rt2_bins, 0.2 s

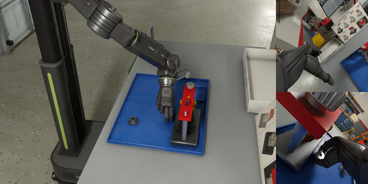R 528 -382 28, 0 0 -100, 8 -100 0, 21, tips 13 22 104, 19 56 105, 5 55 105, -9 34 49, -18 33 44. L 501 -102 486, 0 0 -100, -100 0 0, 81, tips 13 10 103, 18 -89 104, 3 -90 105, -11 -90 102, -24 -88 86. Base. Camera 644 -1302 797, -20 79 -58, 98 22 -4

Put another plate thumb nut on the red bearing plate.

0 127 123 147 128 129 148 235 127 129 128 128 128 128 128 128 128 128 129 127 128 129 128 128 128 128 128 128 128 0 128 128 128 128 128 128 128 128 128 128 128 128 128 128 128 128 128 128
